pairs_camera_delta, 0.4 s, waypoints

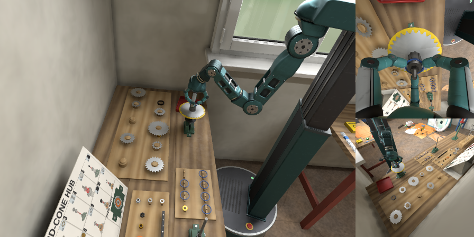R 83 -74 1213, -14 82 56, 72 47 -51, 36, tips 0 -27 136, 23 13 136, -23 13 136. Base. Camera 914, 11 -74 -66

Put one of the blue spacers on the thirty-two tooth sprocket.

position x=-1 y=+2 z=+1 rotation rx=+0.1 ry=+0.0 rz=+0.0 grip=-15 thumb thumb_x=+0 thumb_y=+7 thumb_z=-4 index index_x=-10 index_y=-6 index_z=-6 middle middle_x=+10 middle_y=-6 middle_z=-6 | base forward=+0 left=+0 turn_left=+0.0
